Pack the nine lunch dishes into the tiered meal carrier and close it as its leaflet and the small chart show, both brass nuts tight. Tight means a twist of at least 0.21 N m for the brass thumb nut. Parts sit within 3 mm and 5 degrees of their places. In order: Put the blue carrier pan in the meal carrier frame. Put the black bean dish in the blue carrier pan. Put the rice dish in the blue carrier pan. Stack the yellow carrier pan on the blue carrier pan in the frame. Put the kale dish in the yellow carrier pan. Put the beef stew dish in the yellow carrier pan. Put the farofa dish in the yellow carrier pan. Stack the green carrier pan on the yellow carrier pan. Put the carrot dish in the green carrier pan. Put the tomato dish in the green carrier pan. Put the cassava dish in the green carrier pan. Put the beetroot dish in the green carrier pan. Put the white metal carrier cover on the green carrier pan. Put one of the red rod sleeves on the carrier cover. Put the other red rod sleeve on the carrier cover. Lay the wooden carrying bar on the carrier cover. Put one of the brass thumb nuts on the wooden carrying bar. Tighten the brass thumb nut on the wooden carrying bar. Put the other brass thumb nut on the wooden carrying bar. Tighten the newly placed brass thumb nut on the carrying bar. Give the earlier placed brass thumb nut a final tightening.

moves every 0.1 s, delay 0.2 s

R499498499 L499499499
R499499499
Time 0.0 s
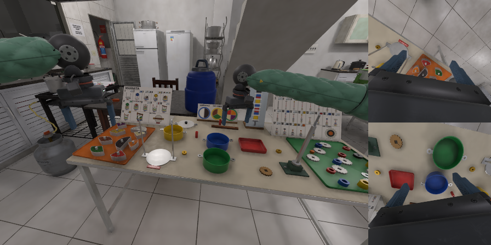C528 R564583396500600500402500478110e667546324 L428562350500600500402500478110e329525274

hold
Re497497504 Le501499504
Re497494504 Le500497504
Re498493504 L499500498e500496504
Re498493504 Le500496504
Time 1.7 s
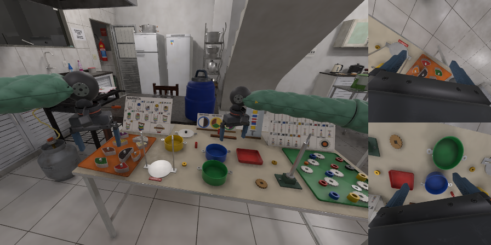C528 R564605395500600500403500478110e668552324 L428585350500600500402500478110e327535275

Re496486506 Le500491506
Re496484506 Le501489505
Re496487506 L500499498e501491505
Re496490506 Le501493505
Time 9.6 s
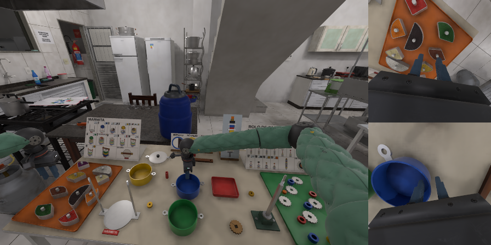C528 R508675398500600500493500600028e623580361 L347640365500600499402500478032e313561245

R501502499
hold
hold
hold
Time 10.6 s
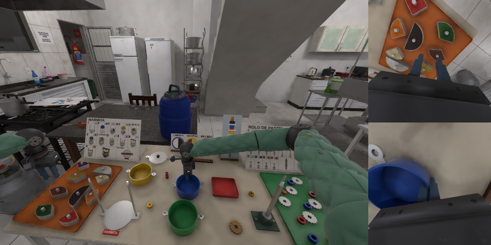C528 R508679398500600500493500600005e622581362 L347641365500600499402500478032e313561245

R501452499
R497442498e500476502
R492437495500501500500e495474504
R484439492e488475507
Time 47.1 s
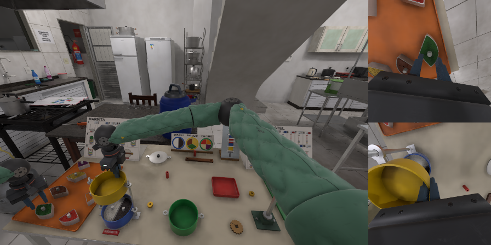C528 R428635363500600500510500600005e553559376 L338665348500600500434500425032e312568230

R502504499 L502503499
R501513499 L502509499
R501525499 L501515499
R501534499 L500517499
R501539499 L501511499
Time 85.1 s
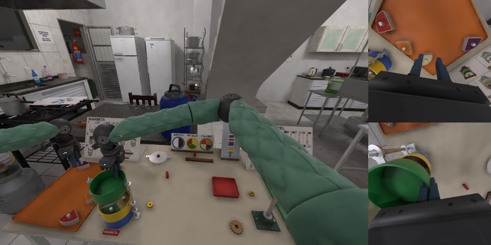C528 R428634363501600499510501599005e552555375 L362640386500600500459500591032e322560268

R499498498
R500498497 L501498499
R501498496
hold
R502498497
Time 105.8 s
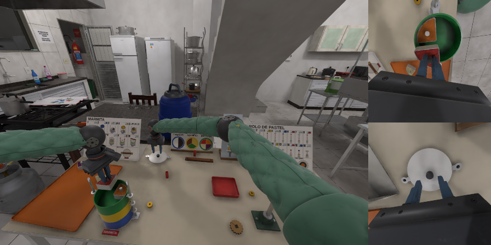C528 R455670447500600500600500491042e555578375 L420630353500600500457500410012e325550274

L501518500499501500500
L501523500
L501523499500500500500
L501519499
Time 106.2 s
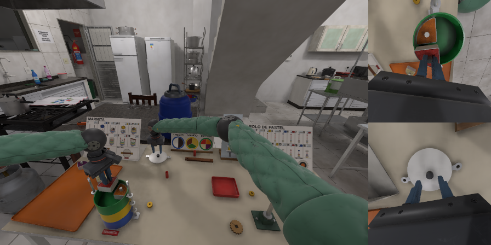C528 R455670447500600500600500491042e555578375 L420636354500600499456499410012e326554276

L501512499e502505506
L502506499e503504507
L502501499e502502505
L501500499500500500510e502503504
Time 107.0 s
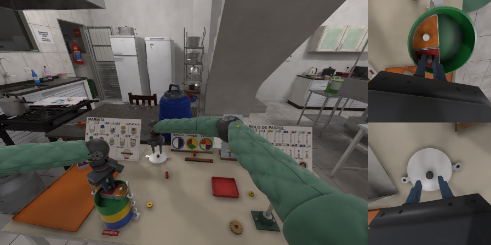C528 R455670447500600500600500491042e555579375 L420645354500600499456500410022e326557277

hold
L502491499
L501484499
L500478500500502500500
L498476502500506500510
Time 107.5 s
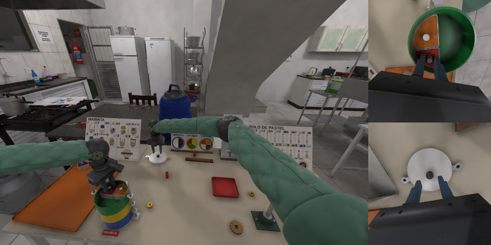C528 R455670447500600500600500491042e555579375 L420644354500600499456500410022e326556276

L491485510500514500500
L483497519500523500500e502501504
L474505529500532500500e503503506
L468509535500538500500e505507510
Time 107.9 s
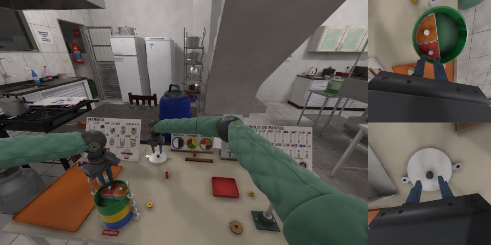C528 R455670447500600500600500491042e555579375 L418636356500600500446500416022e325554275

L465514538501541500500e505511511
L465519538501541500500e506512513
L465525536501540501500e507516515
L465529536501541501500e509517518
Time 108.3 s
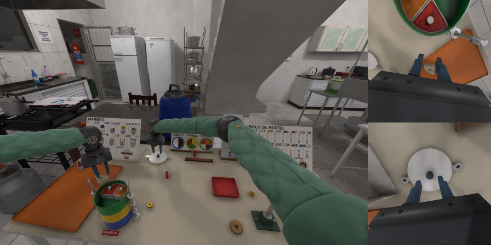C528 R455670447500600500600500491042e555579374 L405641371501600499410500456032e326555276

L466532534501539500500e510519519
L468532531501535500500e511521520
L475528524501529501500e511519519
L484522515501522501500e511515518
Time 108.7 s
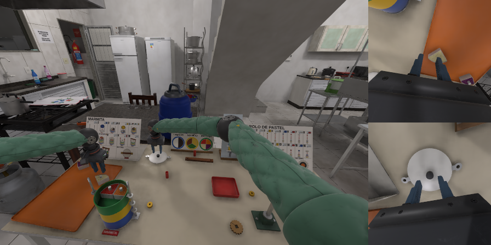C528 R456670447500600500600500491042e555578374 L389653386501600499401501515032e328561281

L492513508501514501500e508512512
L498506502501507500500
L502503499500503500500
hold
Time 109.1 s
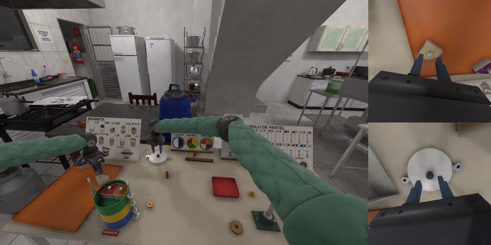C528 R456671446500600500600500491042e555578374 L380664394500600500412500548032e331566284

L501498500
hold
hold
L502502499500499500500
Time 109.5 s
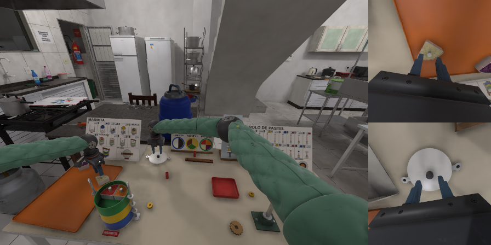C528 R456671447500600500600500491042e555579374 L380666394500600499413501550032e331568285

L502507499500498500500
L502512499500498501500
L501516500501498501500
L501513500
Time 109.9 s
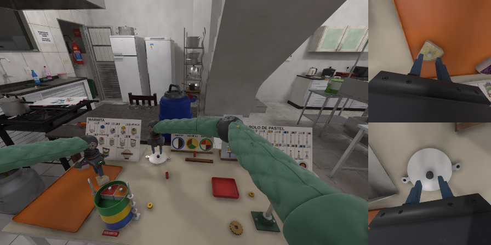C528 R456671447500600500600500491042e555579374 L380669394500600499412501548032e331569286

L501507499500500500468
L501502498
hold
L501498499
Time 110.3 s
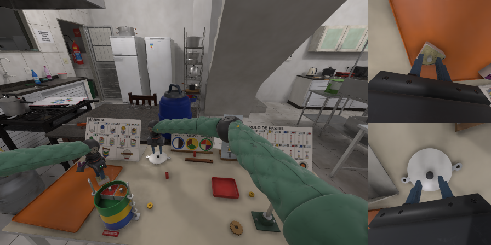C528 R456671446500600500600500491042e555579374 L381674394500600500412500547027e332572286

hold
hold
L501492499500499500500
L501483499500498500500
Re487510498 L501469499500497500500e502490504
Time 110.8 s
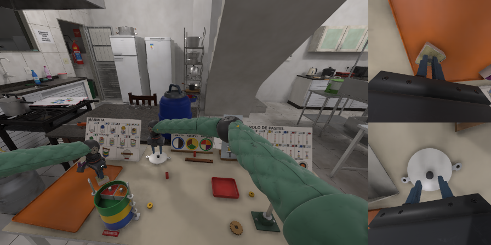C528 R456671447500600500600500491042e555579374 L380674394500600500412500547012e332572286

L502457499500496500500e501484502
Re486507498 L502446499500494500500e500482501
L503442496500492500500e500482500
L506440491500487500500e499480497
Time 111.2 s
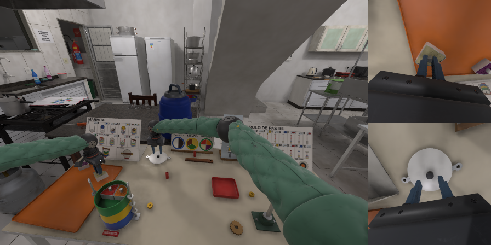C528 R456672446500600500600500491042e555579374 L381660394500600500409500542012e330564283

L511443485499482500500e499480496
L517447477499476500500e497483492
L522451470500471500500e496484490
L526458464500467500500e496485489
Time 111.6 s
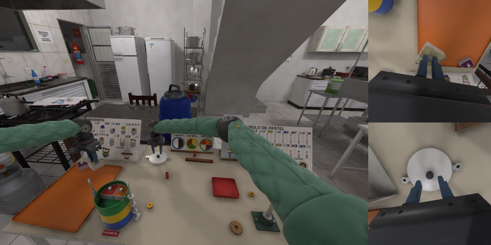C528 R456671446500600500600500491042e555579374 L383638391500600500403500525012e328555279

L528462460499464500500
L531467458499462500500
L533472456499460499500e497489490
L534478454499458499500
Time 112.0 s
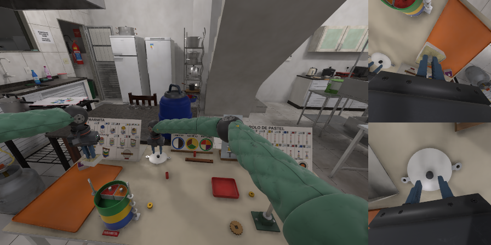C528 R456671447500600500600500491042e555579375 L395617374500600500405500469012e323546269

L534483453499458500500
L534488454499458500500
L533494456500457500500e500494498
L526507465500461500500e501499502
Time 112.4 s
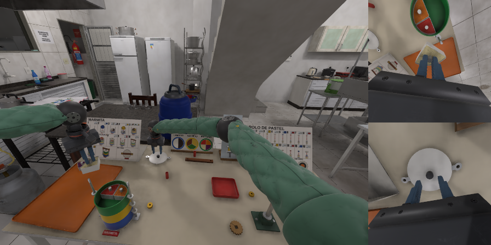C528 R456671447500600500600500491042e555579375 L409609354500600500442500419012e322542263

L519520475500464499500e502505505
L511535486499468499500
L505542495500472500500
L502538498500478500500
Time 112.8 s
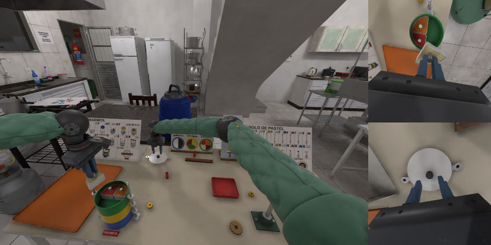C528 R455671447500600500600500491042e554579375 L418613342500600500490500401012e321542263

L501526499500486500500
L501515498500493500500
L502506499
L502502499e502499505
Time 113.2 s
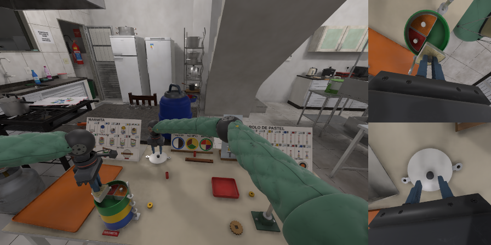C528 R456671447500600500600500491042e555579374 L419629340500600499523499403012e322548265

Le502499505
hold
hold
hold
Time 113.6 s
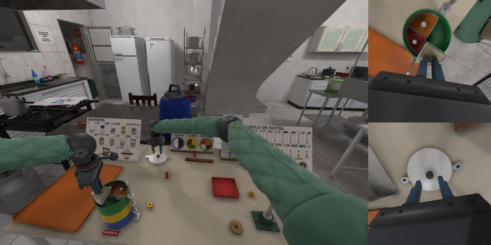C528 R456671447500600500600500491042e555579375 L419631341500600500525500403012e321548266

hold
hold
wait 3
L502503498
L502510498501500500500
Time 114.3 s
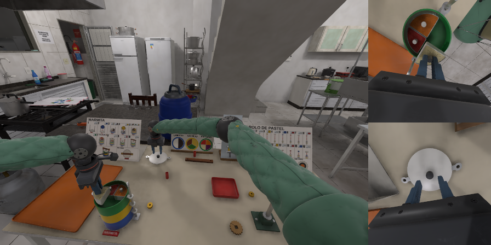C528 R456671447500600500600500491042e555579375 L419631341500600500525500403012e321549265

L501518498
L500523498
L500523499
L501519499e503510508
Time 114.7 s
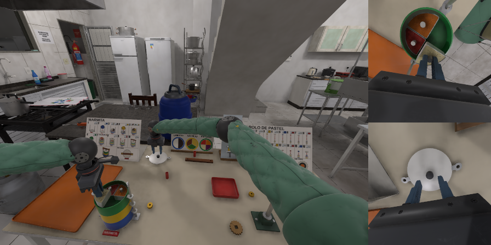C528 R455671447500600500600500491042e554579375 L419638340500600500525500403012e321553266

L501512499e503506507
L501505499e503504506
hold
L501499499500500500510
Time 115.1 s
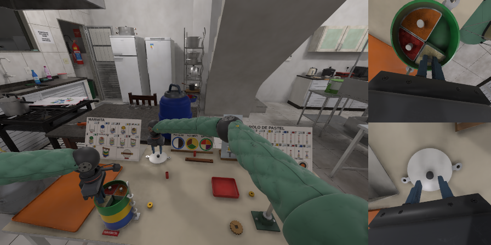C528 R456671447500600500600500491042e555579375 L419645340500600500525500403012e322554267

hold
hold
hold
hold
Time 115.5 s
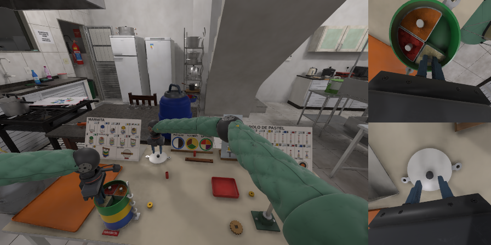C528 R455671447500600500600500491042e555579375 L419645340500600500525500403022e322554267

hold
L502492499
L502484499
L501476499
L500470499500501500500
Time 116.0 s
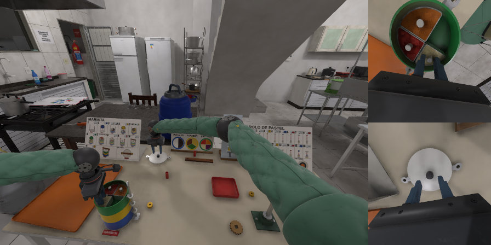C528 R456671447500600500600500491042e555579375 L419644340500600500525500403022e322554267

L498458502500502500500e501482497
L494450506500504501510
L485452516500509501500
L475462526499514501500
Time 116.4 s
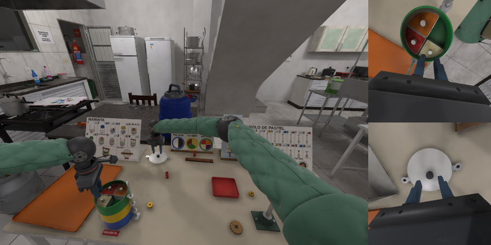C528 R456671447500600500600500491042e555579375 L418632340500600500524500403022e321549264

L465476534499518502500
L460490538500520502500e502499505
L457499541501522502500e503501508
L457502541501522502500
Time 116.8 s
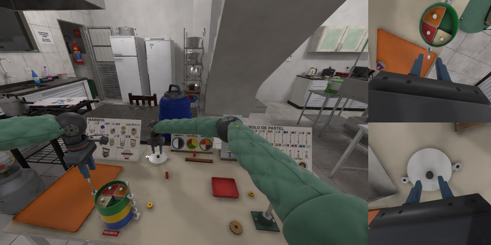C528 R455671447500600500600500491042e554579375 L405615353499600500500500400032e320544261

L459506540501521503500
L460510540501521503500
L460514540501521502500e507507519
L460518539501521502500
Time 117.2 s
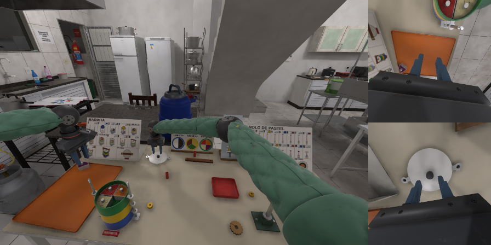C528 R456671447500600500600500491042e555579375 L388617370497600501471500404032e321545263

L460520539502520502500
L462525538502520502500
L463528536502519502500e512515528
L464531536502519502500e513517528
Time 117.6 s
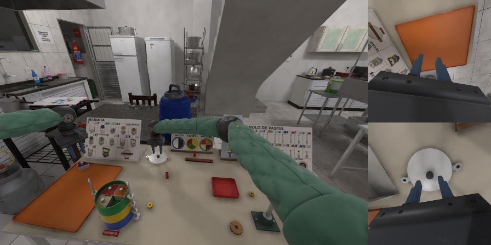C528 R456671447500600500600500491042e555579374 L369625387496600503443500418032e323549269

L466531535503519502500e514522530
L466533534503518502500e516523532
L465534535502518502500e520525536
Re487511498 L466533534502518502500e521528536
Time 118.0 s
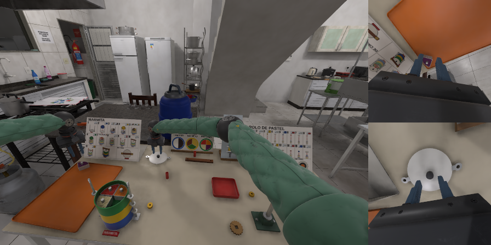C528 R456671447500600500600500491042e555579374 L353638403495600507421500438032e327555277

Re486510498 L470534530503519502500e522531534
L475535526503520501500e523532533
L485532516502518501500
L494525507502515501500
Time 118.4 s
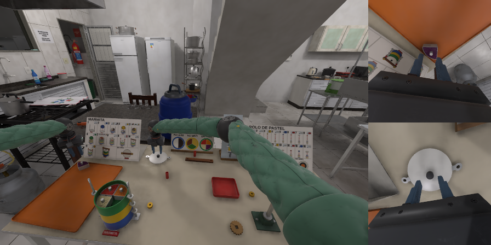C528 R456671446500600500600500491042e555579374 L338653418496599510407500462032e333564288

L500516501502510501500
L502507499501505501500
hold
hold
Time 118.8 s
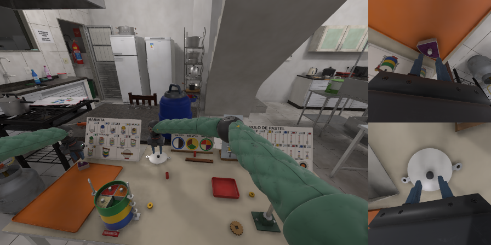C528 R456671446500600500600500491042e556579374 L333665422499599513401501484032e336572292

hold
L501504500501501500500
L500510500
L500515499500501500500
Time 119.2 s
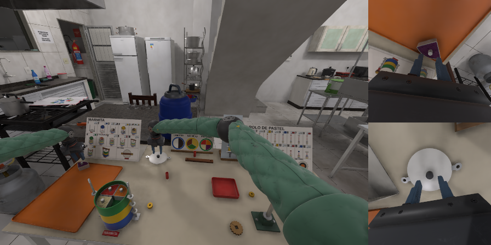C528 R456671446500600500600500491042e555579374 L333666423498599513401500486032e336572292

L501516499
L502512499
L501505499500500501468
hold
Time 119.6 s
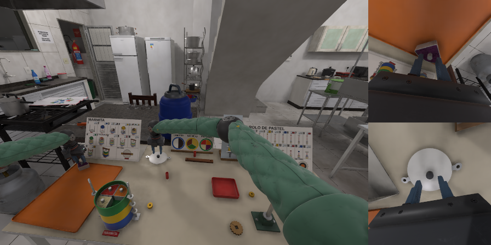C528 R456671446500600500600500491042e556579374 L333673423499599514401501487032e338577294

hold
hold
hold
hold
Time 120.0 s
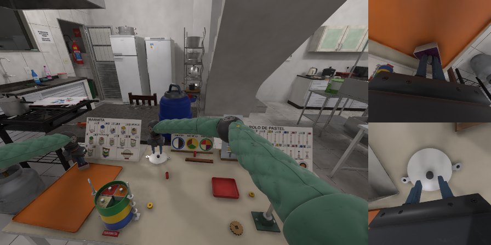C528 R456671446500600500600500491042e556579374 L333674423498599514401500487012e338577294

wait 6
L502490499e509503510
L502482499e508497511
L501467498e505491508
L503455497500501500500e502489504
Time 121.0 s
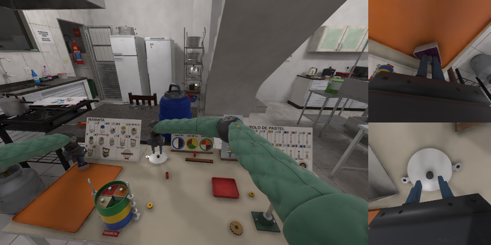C528 R456671446500600500600500491042e556579374 L333674423498599514401500487012e338576294

L507445494500504500500e499484499
L513443490500507500500e497482498
L519441485500511500500e495481493
L525448480499514499500e495484491
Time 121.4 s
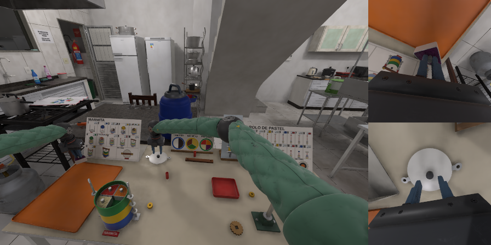C528 R456671446500600500600500491042e556579374 L335653421498599514400500491012e333564287

L531453474499517499500e493486487
L536460470499520500500e493489486
L541465467500523500500e493491486
L543471465500524500500e494494488
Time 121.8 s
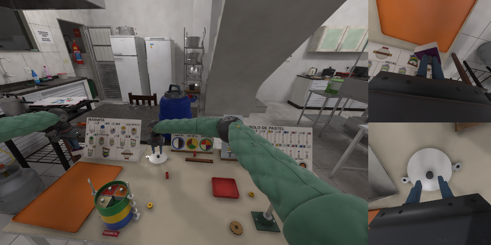C528 R456671446500600500600500491042e555579374 L345634414502599514401500510012e328557280

L545475464499525499500e495496489
L547477462499526499500e496497491
L546480462499526500500e497498493
L546482462499526500500e498498495
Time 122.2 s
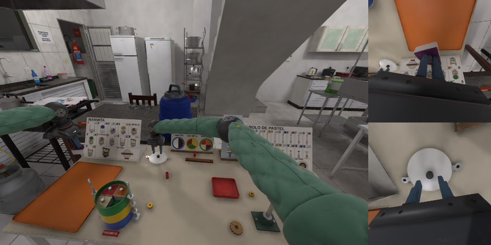C528 R456671447500600500600500491042e555579374 L365620397507599513413500549012e322551268

L547484462499527499500e499498497
L548486460499528499500e499500498
L548489459499527500500e500502501
L548492459500527500500e501502503
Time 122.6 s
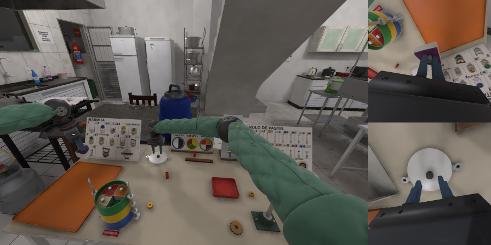C528 R456671447500600500600500491042e555579374 L385613381511599509439500580012e320549262

L548495459500527499500e502502505
L549496458499528499500e504500509
L547497460499527500500e505500512
L548499459499528500500e505502514
